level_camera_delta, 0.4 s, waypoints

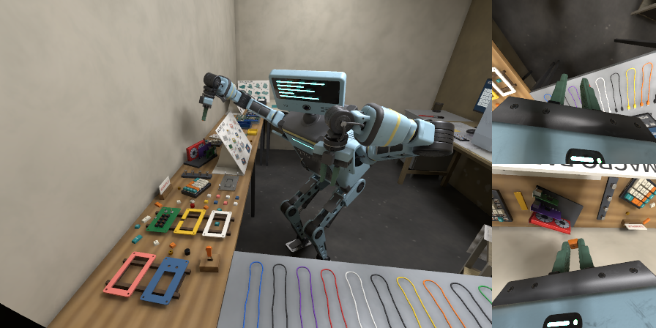R -243 349 1246, -30 95 -4, 14 0 -99, 17. L 271 394 637, 1 100 1, 76 0 -65, 26. Base. Camera 645, 0 46 89, 100 1 0

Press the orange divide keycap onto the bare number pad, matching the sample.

R472506639501515501483 L500500500 B500500500
